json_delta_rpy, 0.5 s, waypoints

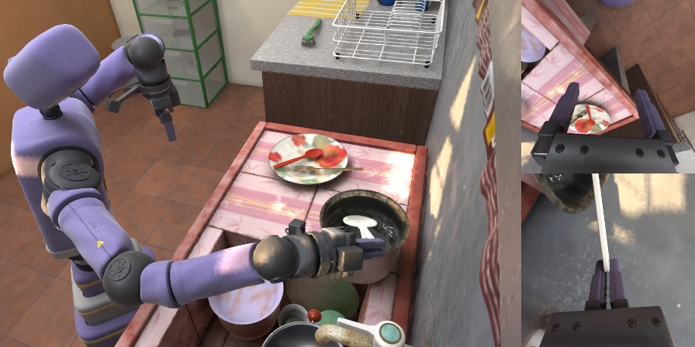R 499 -504 196, 95 -11 -30, 31 46 83, 4. L 276 -25 219, 0 0 -100, 0 100 0, 68. Camera 207 -798 721, 26 70 -67, 91 -41 -8

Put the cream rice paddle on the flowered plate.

{"right": {"position": {"x": -10.2, "y": -17.2, "z": 45.3}, "rotation": {"roll": 9.1, "pitch": -1.0, "yaw": -2.8}, "grip": 0.00}, "left": {"position": {"x": 0.3, "y": 0.1, "z": -0.1}, "rotation": {"roll": -0.1, "pitch": 0.0, "yaw": 0.0}}}
